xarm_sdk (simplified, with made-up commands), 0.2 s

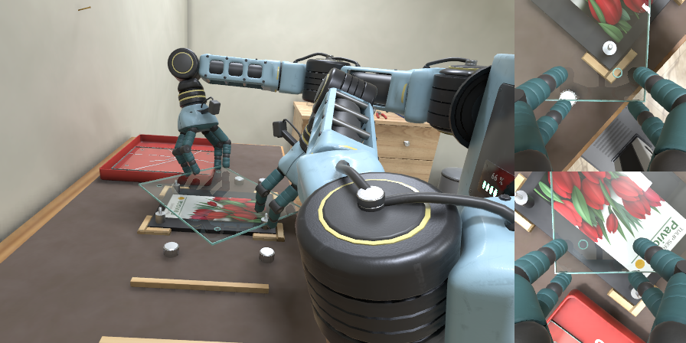R 494 -420 846, -26 31 -91, 77 64 0, 60, tips 18 -38 131, 19 38 131, -19 37 131, -19 -39 131. L 339 -234 845, 26 -31 -91, -76 -64 0, 60, tips 19 38 131, 19 -38 131, -19 -39 131, -19 38 131. Base. Camera 408 322 1118, -3 -94 -35, -100 1 7
right.set_servo_cartesian([494.0, -420.1, 845.9, -179.8, -24.1, 129.6])
right.set_gripper_position(454)
right.move_thumb(18.4, -37.7, 131.0)
right.move_index(18.6, 38.1, 131.2)
right.move_middle(-18.6, 37.4, 131.2)
right.move_ring(-18.6, -38.6, 131.2)
left.set_servo_cartesian([338.6, -233.9, 845.4, -179.8, -24.1, -49.9])
left.set_gripper_position(455)
left.move_thumb(18.8, 38.1, 131.1)
left.move_index(18.6, -37.9, 131.2)
left.move_middle(-18.6, -38.6, 131.3)
left.move_ring(-18.6, 37.5, 130.9)
base.move(0.0, 0.0, 0.0)

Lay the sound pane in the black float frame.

right.set_servo_cartesian([491.4, -414.2, 846.0, -180.1, -24.9, 130.1])
right.move_thumb(18.4, -37.8, 130.9)
right.move_index(18.6, 38.5, 131.2)
right.move_middle(-18.6, 39.4, 131.3)
right.move_ring(-18.6, -38.2, 131.5)
left.set_servo_cartesian([342.5, -237.2, 846.0, -179.8, -24.9, -50.3])
left.set_gripper_position(458)
left.move_thumb(18.8, 38.3, 131.1)
left.move_index(18.6, -37.9, 131.1)
left.move_middle(-18.6, -37.4, 131.7)
left.move_ring(-18.6, 39.3, 131.5)
base.move(-6.2, -10.5, 1.1)
